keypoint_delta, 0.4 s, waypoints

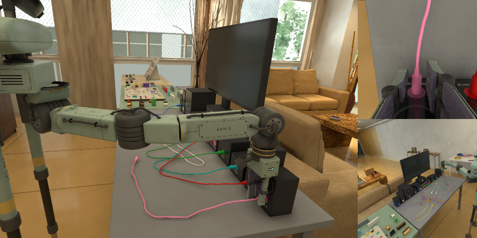R 260 430 567, 5 100 1, -24 0 97, 26. Base. Camera 487, 1 32 95, 100 -4 0

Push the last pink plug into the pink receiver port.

R495487499500501501499500501 B500500500
